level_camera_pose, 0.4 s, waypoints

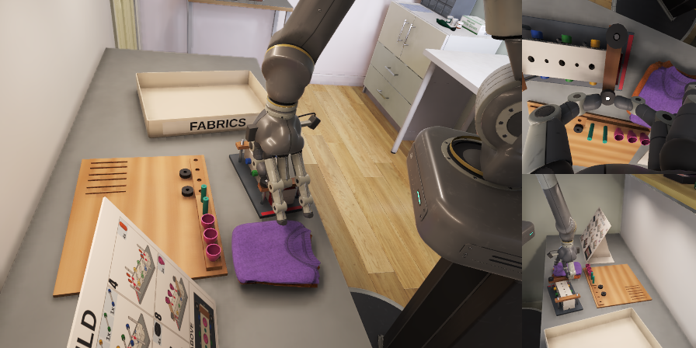R 82 505 606, 0 100 0, 43 0 -90, 19, tips 0 -24 158, 30 123 158, 0 18 160, -30 123 158. Camera 588, 9 62 78, 99 -14 0
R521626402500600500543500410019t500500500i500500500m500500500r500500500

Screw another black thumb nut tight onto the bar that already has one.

R521626402500600500507500400004t500518491i500487510m500474484r500488509
